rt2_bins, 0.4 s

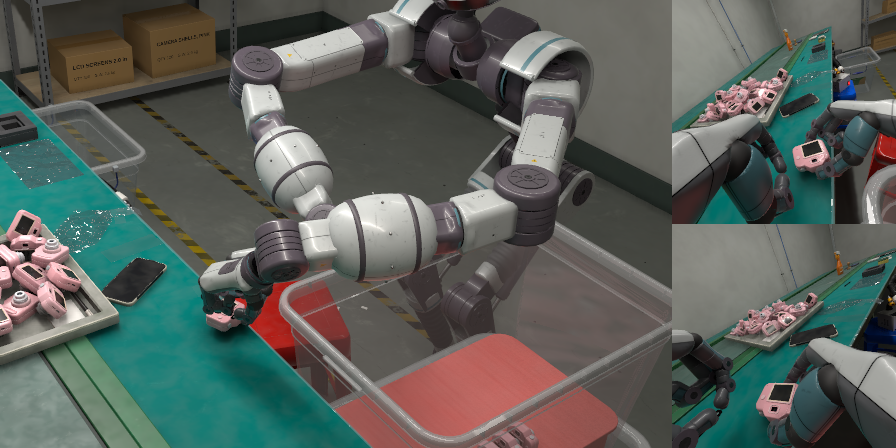R 880 162 36, 70 38 -60, 46 -89 -2, 33, tips 22 20 153, 21 94 155, 8 54 83. L 918 235 81, -14 -10 -99, -55 83 -1, 0, tips 24 -45 134, 27 -68 136, 9 -54 85. Camera 1595 1390 1114, -53 -67 -52, -80 59 5

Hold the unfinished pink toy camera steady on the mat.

0 128 127 128 135 127 128 216 128 128 128 128 128 128 128 129 126 117 106 119 128 128 123 255 128 128 128 128 128 128 128 128 128
